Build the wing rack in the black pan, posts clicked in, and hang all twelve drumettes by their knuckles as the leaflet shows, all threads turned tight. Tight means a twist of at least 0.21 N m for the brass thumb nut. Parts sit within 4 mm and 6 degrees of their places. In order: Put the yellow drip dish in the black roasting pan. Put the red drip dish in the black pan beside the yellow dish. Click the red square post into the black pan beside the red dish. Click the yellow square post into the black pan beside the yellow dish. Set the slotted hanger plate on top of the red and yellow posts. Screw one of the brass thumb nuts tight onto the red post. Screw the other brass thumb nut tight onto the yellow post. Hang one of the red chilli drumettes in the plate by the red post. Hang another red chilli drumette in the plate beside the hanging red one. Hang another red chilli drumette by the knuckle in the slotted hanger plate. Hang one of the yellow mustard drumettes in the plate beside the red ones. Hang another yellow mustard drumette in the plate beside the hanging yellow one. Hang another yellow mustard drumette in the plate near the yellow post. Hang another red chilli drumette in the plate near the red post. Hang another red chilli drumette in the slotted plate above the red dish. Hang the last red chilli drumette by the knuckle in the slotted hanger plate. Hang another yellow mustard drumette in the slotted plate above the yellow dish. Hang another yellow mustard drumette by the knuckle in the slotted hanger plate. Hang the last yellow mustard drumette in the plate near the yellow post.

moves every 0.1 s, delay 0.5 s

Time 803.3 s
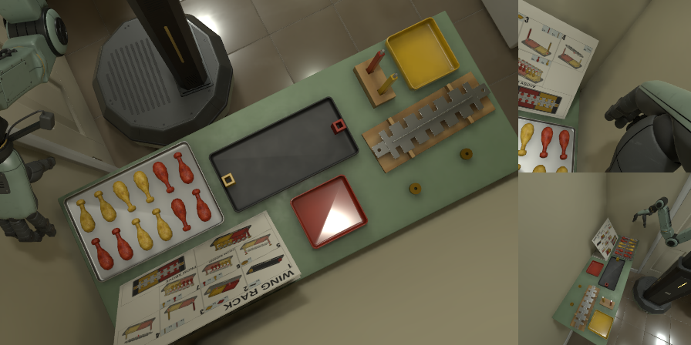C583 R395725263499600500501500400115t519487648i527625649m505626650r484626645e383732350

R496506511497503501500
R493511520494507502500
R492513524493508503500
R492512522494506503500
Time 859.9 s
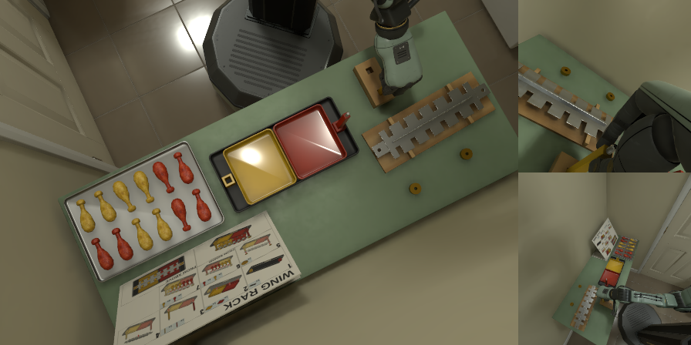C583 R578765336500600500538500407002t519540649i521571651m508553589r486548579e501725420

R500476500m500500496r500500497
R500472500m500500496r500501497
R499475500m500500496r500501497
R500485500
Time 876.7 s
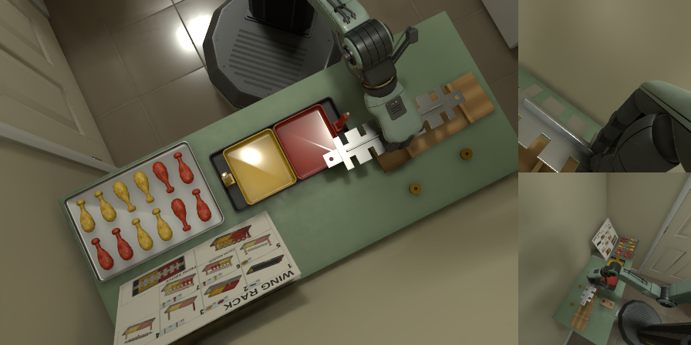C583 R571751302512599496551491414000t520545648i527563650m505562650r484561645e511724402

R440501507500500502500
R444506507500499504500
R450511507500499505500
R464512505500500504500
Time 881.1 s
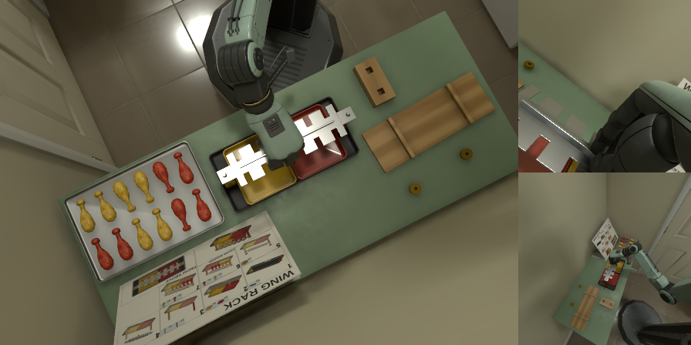C583 R514756294507600494549491413000t520545648i528563650m505562650r484561645e503724404

Rt499500500i500499500m500499500r500499500
Rt500499500i500501500m500501500r500501500
R500500501
R500494501t500499500i500501500m500501500r500502500
R500487500i500501500m500501500r500502500
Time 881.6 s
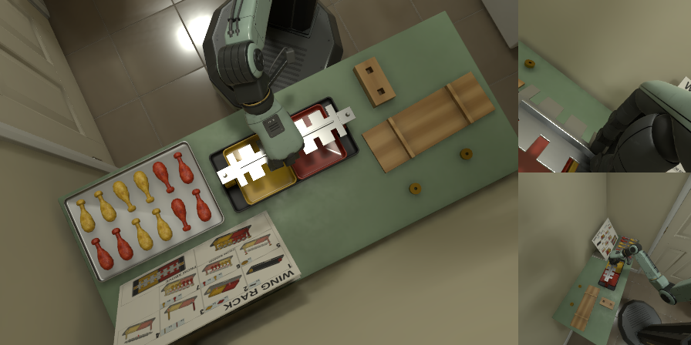C583 R514757294507600494549491413000t520545648i528563650m505562650r484561645e503724404

R500479500t500496500i500505500m500505500r500506500
R500475500t500492500i500510500m500511500r500510500
R500477500t500492500i500511500m500512500r500510500
R500484500t500495500m500508500r500509501
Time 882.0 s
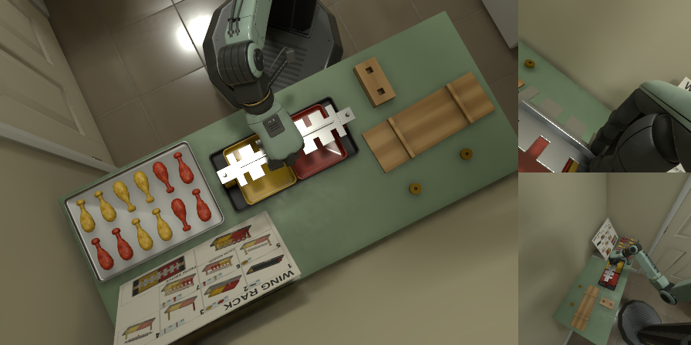C583 R514757294507600494549491413002t520543649i528564650m505563650r484562645e503724404

R500493500t500499500i499503500
Rt500501500
hold
hold
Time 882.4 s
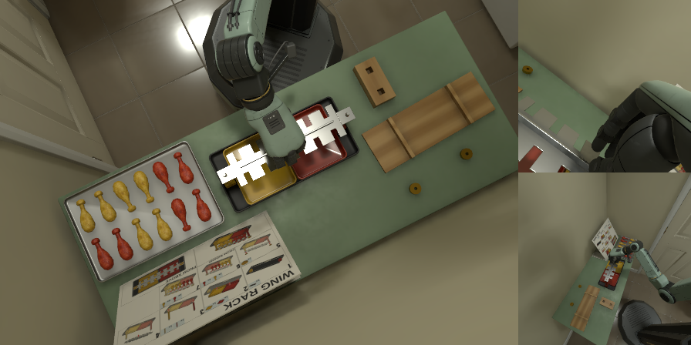C583 R514749295507600493549491413011t519539649i528569650m505569650r484568645e502724402

Rt500499500i500503500
Rt500489503i501514503m500508502r500495497
Rt500472503i502527503m501524503r501478481
Rt500463500i503539499m502536501r502472459
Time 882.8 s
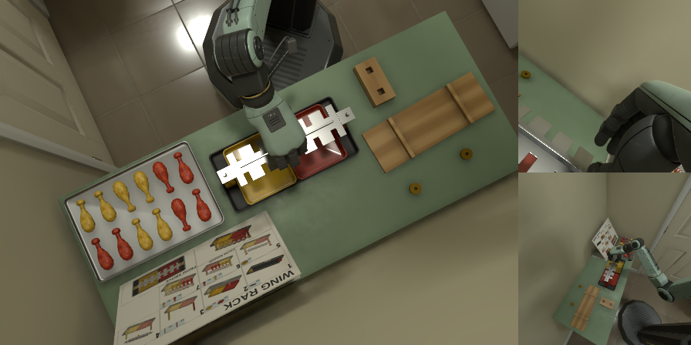C583 R514745295507600494549491413022t519535649i527576650m505577650r484577646e502724400

Rt500464496i502530497m503537498r502479444
Ri502519497m502526497r501495461
Ri501509498r500502480
Rr500501492
hold
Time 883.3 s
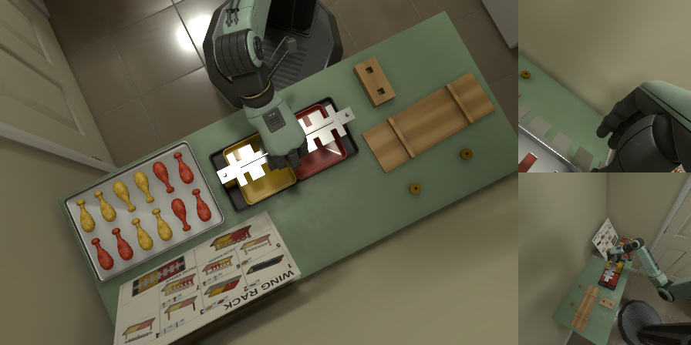C583 R514745294507600494549491413060t519516652i528598653m505593653r485561633e502724400

R505499499500500501500t500507501i500496501m500496500
R515499498501499501500t500511501i500492501m500493500
R529500496501498502500t500512501i500489501m500490500
R543501493501498503500t500511500i500490500m500490500
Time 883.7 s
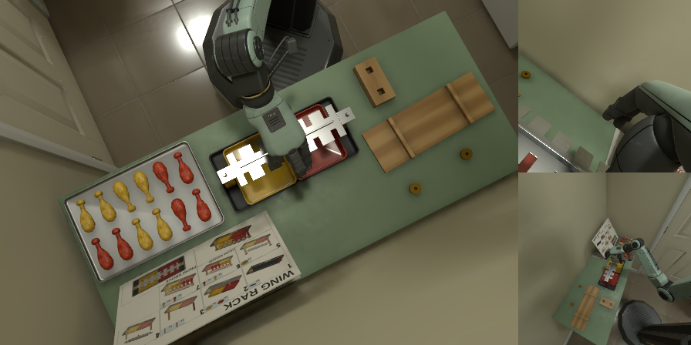C583 R514745294507600494549491413115t519488648i531624650m508625650r486549584e502724400

R553503492502498503500t500510500i500490500m500489500
R558507493502497502500t500511500i500491500m500489500
R560510494501497502500t500511500i500490500m501489500
R559513495501497502500t500511500i500490500m501489500
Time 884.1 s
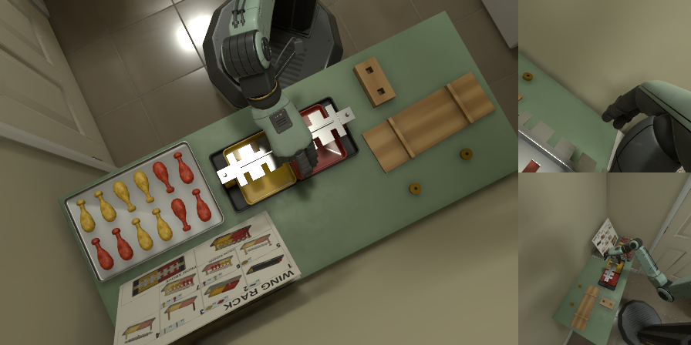C583 R518744294505600495550493414104t519496649i531618650m508620650r486548580e503724399

R559516496501497501500t500509500i500491500m500489500
R558519498501497500500t500502500i500491500m500490500
R556522499500497500500t500501500i500496500m500495500
R555525499500498500500t500502500i500496500m500497500
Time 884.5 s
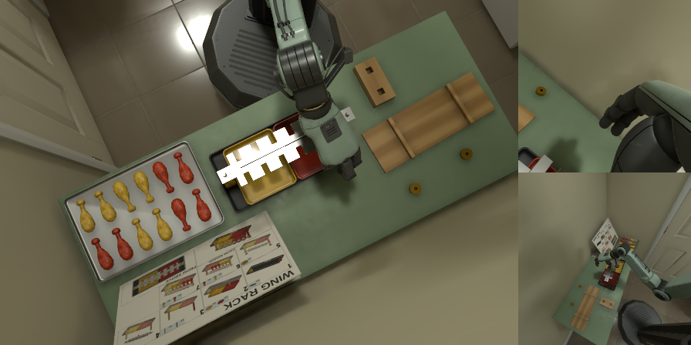C583 R542747291501600498553498415077t519509649i531605651m508606650r486548580e507723394

R555527500500498500500t500503500
R554526501500497499500t500501500i500497500m500498500
R554526503500497499500t501508499i500495499m500495499r500500498
R554526504500497499500t500501500i500500499m500499500r501500500
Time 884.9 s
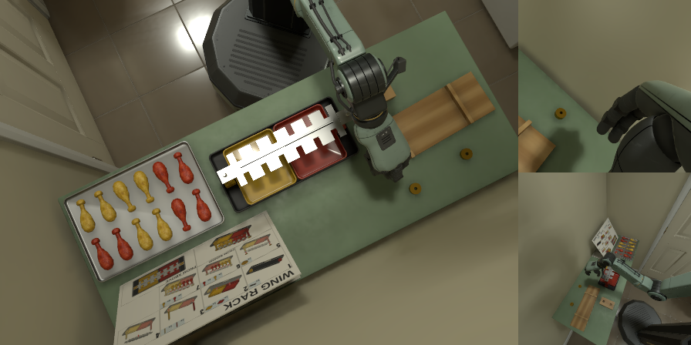C583 R568754290498600500557501418056t519518649i531593651m508593650r486548580e515721389

R555525505500497499500m500501500
R555524506499497498500r500500501
R553522507499497498500t500499500
R549521508499497498500
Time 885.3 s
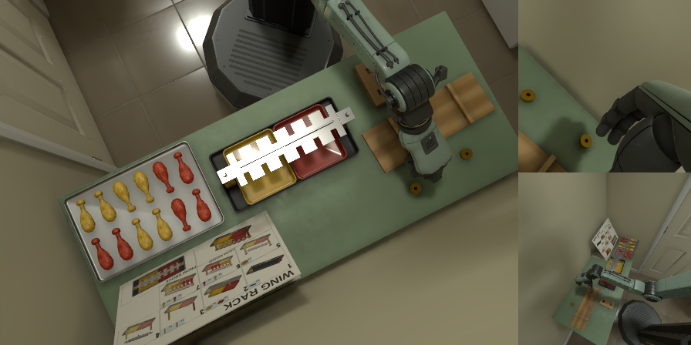C583 R592766290497600501560502420051t519520649i531590651m508591650r486548580e524718384

R540516507499497498500
R527511505
R515506502500499498500
hold
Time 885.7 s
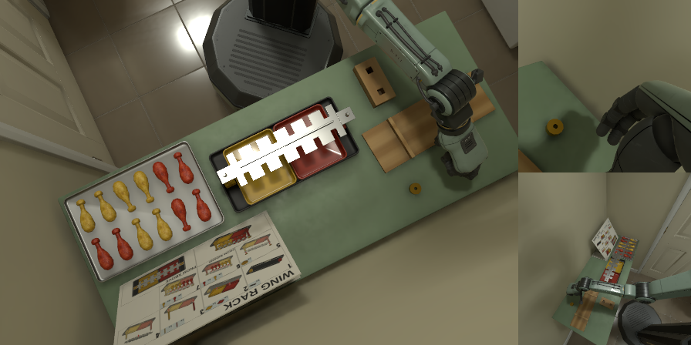C583 R616777293498600501564502423050t520522649i531591650m508590650r487548580e537712378

hold
hold
R500500500
R500505500t500504500i500497500m500497500
